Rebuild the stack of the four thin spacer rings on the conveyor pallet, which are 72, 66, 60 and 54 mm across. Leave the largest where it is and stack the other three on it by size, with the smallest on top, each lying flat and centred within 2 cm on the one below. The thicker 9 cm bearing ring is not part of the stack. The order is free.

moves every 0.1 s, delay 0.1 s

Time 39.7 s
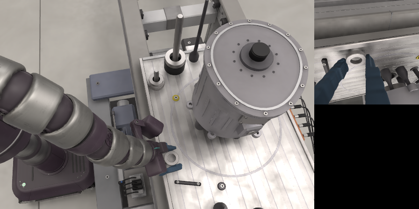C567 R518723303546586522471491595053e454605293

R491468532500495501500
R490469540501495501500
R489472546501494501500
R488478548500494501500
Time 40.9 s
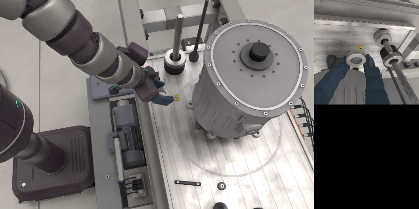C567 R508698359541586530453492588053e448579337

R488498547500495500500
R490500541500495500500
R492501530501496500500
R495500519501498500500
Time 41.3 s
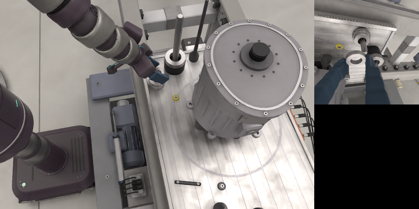C567 R504698380538587533446492584053e445579353

R497499509
hold
hold
hold
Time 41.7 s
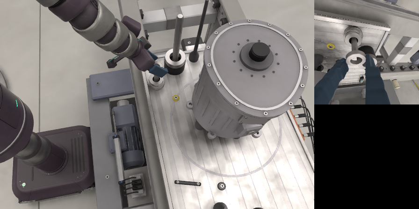C567 R503699385537586534445491583053e445580356

R499506499500499500500e506506494
R500514498
R500522498500500499500
R500525498
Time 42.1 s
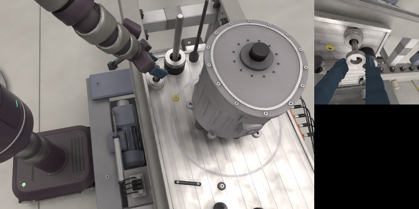C567 R503702385536586535444490582053e447582355

R500525499
R500522499
R499516500
R499509500
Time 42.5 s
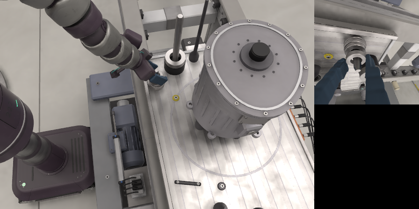C567 R503714384537586535444491582053e450592355

hold
hold
R500500500
hold
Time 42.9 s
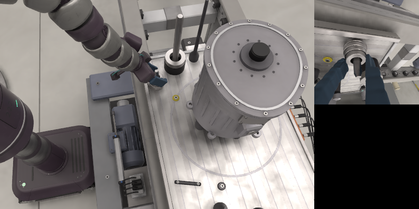C567 R503717385537586535444491583053e451595355

R499498500
hold
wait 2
R499499500500500500515
hold
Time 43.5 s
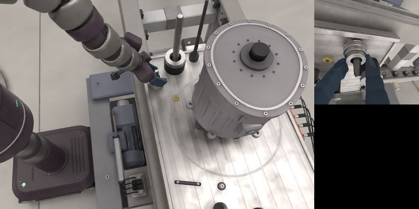C567 R503717385537586534444491583056e451595355

hold
R499498499
hold
R499492501
R498485503
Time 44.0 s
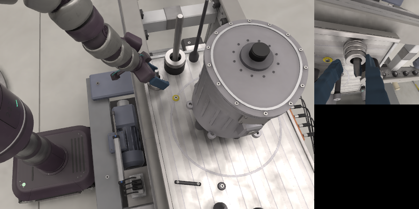C567 R503717384537586534444491583068e451595355

R497474503
R495464501
R486460496
R476461492
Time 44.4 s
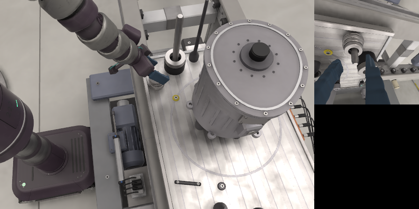C567 R503706386538586535444491583068e447585356

R469468490
R467476489
R472485491
R478492494
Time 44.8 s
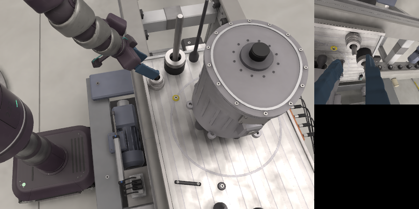C567 R492691382539585534445492583068e436571356

R488496497
hold
hold
hold
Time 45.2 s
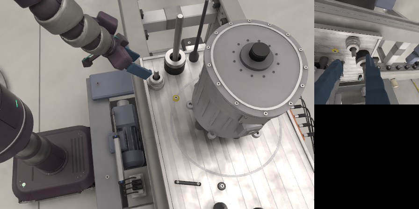C567 R486689380538586534444491583068e432568356

hold
hold
hold
hold
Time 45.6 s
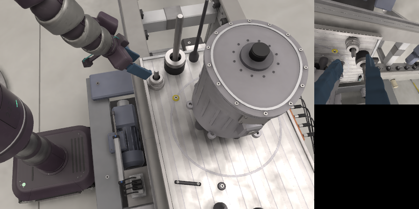C567 R486689380537586535444491583068e433568356

hold
hold
hold
hold
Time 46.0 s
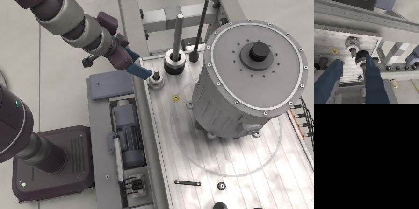C567 R486689380537586534444491583068e433568356

hold
hold
hold
hold
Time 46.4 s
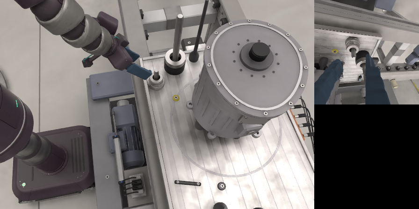C567 R486689380537586534444491583068e433568356

done
